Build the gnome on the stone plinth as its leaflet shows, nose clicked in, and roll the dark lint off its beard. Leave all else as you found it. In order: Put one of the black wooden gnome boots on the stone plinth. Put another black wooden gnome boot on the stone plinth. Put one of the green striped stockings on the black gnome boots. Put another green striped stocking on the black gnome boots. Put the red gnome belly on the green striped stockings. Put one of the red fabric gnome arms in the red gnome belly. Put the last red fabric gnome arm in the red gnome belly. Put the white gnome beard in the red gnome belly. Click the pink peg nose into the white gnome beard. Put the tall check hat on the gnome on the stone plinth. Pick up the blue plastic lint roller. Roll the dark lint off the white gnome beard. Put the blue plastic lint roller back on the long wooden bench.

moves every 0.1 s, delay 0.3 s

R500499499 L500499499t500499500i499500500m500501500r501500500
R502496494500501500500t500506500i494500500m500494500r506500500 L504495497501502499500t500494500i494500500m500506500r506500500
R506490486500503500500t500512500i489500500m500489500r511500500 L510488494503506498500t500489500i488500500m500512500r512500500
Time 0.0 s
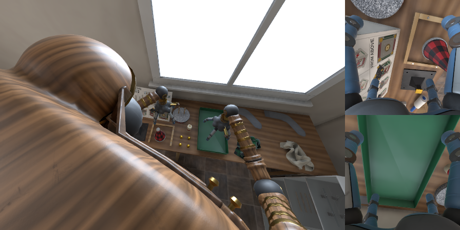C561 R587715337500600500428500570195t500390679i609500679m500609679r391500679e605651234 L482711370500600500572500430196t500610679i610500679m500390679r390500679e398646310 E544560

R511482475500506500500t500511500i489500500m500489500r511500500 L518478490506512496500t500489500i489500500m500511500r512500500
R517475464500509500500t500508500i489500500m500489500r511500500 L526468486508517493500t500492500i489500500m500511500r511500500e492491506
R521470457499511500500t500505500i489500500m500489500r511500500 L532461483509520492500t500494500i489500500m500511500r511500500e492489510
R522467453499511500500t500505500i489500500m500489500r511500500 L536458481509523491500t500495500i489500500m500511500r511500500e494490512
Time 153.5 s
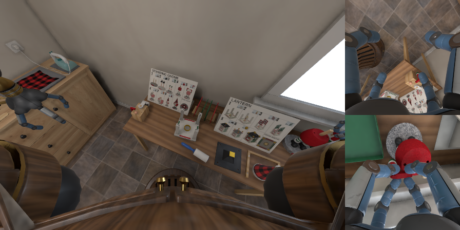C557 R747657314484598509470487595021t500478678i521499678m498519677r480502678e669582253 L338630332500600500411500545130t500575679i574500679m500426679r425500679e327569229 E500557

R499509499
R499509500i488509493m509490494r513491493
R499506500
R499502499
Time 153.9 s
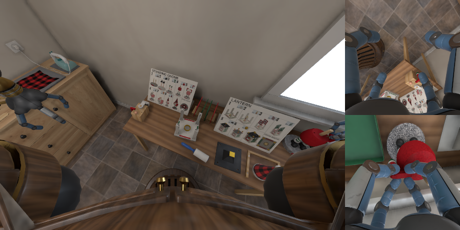C557 R747663314485599508471488595022t500478678i521499678m498519677r480502678e668585254 L338630332500600500411500545130t500575679i574500679m500426679r425500679e327569229 E500557

hold
hold
hold
Rt500505497i493504496m504494497r508496496
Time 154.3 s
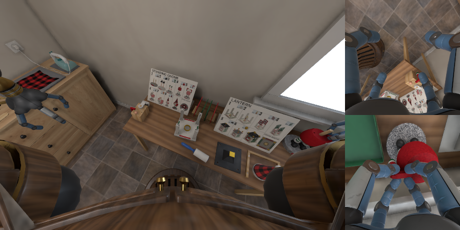C557 R746665314485599508471488595022t500478678i520499677m498519677r480502678e668586255 L338630332500600500411500545130t500575679i574500679m500426679r425500679e327569229 E500557

Rt500501500i499501500m501499500r501499500
Rt500499500i501500500m500501500r499500500
Rt500498500i502501500m501502500r499499500
Rt500498499i503501500r498499499
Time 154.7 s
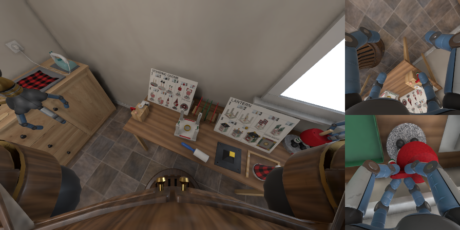C557 R747665314485599508471488595022t500478678i521499677m498519677r480502678e668586255 L338630332500600500411500545130t500575679i574500679m500426679r425500679e327569229 E500557

Rt500497500m501503500r498499500
Rt500492500i510502501m502510500r490498500
Rt500489501i514503502m502514501r487497501
Rt500493501i514503503m502510502r490498501
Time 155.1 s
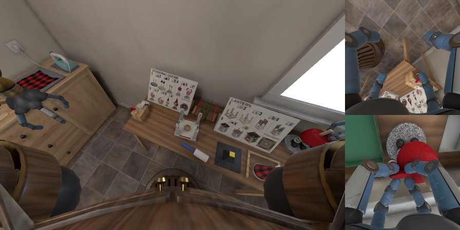C557 R746665314485599508471488595026t500476678i522497677m498521677r478503678e668586255 L338630332500600500411500545130t500575679i574500679m500426679r425500679e327569229 E500557

Rt500498501i511502503r496499501
Ri508501502
Rt500501500
Ri503500501
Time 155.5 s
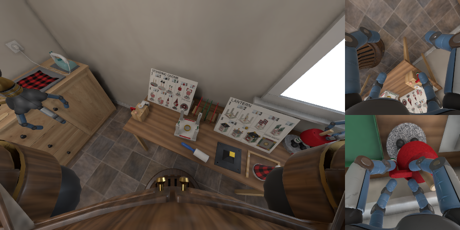C557 R746665314485599508471488595048t500466679i534501678m500533678r466500678e668586254 L338630332500600500411500545130t500575679i574500679m500426679r425500679e327569229 E500557

Ri501500501
Ri500499501
R500496499i499499501
R500487499i498499500
R499473499i496499499e504486492
R498457499
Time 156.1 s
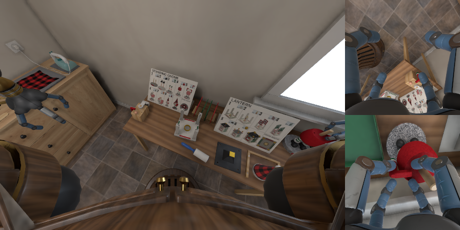C557 R746665314485599508471488595047t500467679i538501679m500533679r466500679e668586254 L338630332500600500411500545130t500575679i574500679m500426679r425500679e327569229 E500557

R493450500i497500499
R481456504500500500500
R471465508
R462477511499500499500e500499472
